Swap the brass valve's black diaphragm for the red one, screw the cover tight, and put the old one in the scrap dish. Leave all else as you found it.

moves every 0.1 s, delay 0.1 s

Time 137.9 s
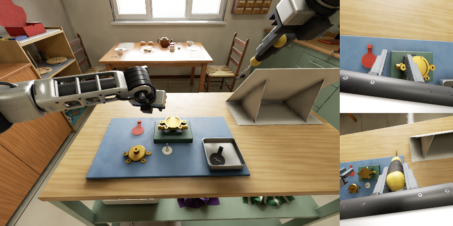C541 R563532348492582557599500514029e617520276 L481589359507582557599500488040e415541292 E494540

L464529514501491500500
L473535510501492500500e496515496
L483532507501494501500e500512498
L490523504501496500500e501509499
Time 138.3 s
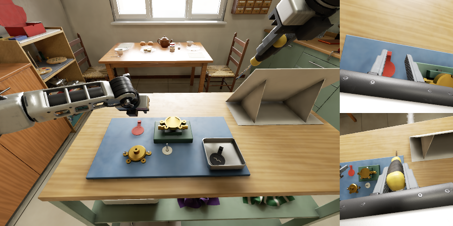C541 R563532348492582557599500514029e617520276 L464602365499582558600500502040e409547288 E494540

L497512501501498500500
hold
hold
hold
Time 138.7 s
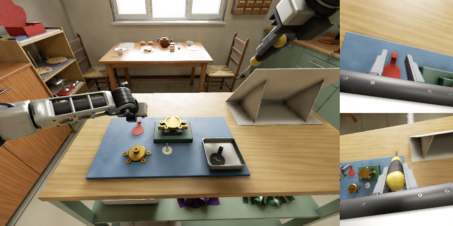C541 R563532348492582557599500514029e617520276 L463607366497581559600500504040e410548288 E494540

hold
hold
L499507502
L499514505
L500518505
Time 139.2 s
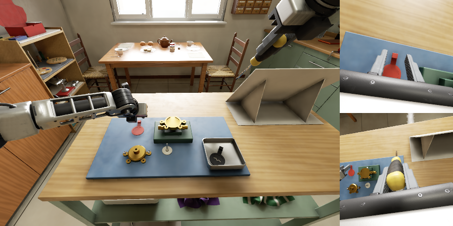C541 R563532348492582557599500514029e617520276 L462609367497581559600500504040e410549288 E494540

L500517505
L499515504
L499513503
L500508502
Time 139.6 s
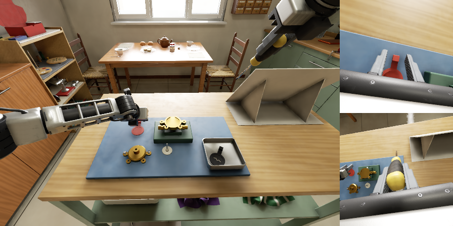C541 R563532348492582557599500514029e617520276 L462616369497581559600500504040e412553289 E494540

hold
hold
L500500500500501500460
L500500500
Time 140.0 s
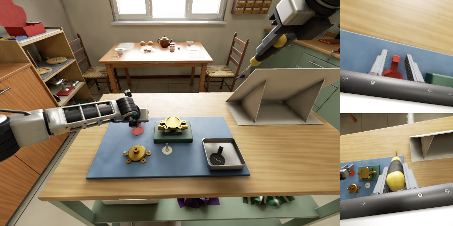C541 R563532348492582557599500514029e617520276 L462617369498581559600500504029e413554289 E494540

hold
hold
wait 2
L500491500
L500481500
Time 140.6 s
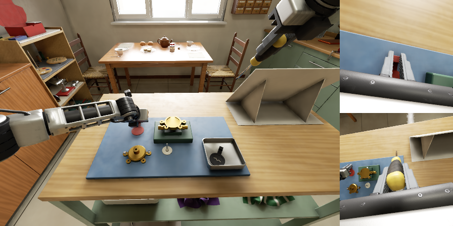C541 R563532348492582557599500514029e617520276 L462617369498581559600500503014e413554289 E494540

L500469500
L501461500
L505455500
L512457499e503477505
